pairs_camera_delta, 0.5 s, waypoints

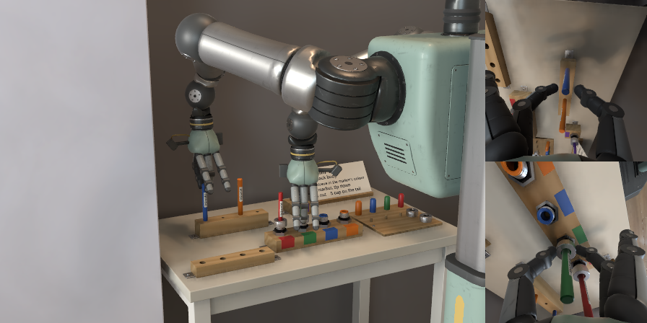R 151 134 1660, 2 97 24, 1 24 -97, 26, tips 0 -23 145, 23 87 141, 0 21 146, -23 89 140. L -98 60 1696, 3 97 22, -41 -19 89, 25, tips 0 22 145, 23 -102 129, 0 -20 146, -23 -102 129. Base. Camera 647, -2 -96 -27

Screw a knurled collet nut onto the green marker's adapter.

R: position x=+0 y=+0 z=+0 grip=+1 thumb thumb_x=+0 thumb_y=-1 thumb_z=+0 index index_x=+0 index_y=+0 index_z=+0 middle middle_x=+0 middle_y=+1 middle_z=+0 ring ring_x=+0 ring_y=+1 ring_z=+0 | L: position x=+0 y=+0 z=+0 grip=-9 thumb thumb_x=+0 thumb_y=-5 thumb_z=+0 index index_x=+0 index_y=+1 index_z=+0 middle middle_x=+0 middle_y=+4 middle_z=+0 ring ring_x=+0 ring_y=-1 ring_z=+0 | base forward=+1 left=+0 turn_left=-0.1
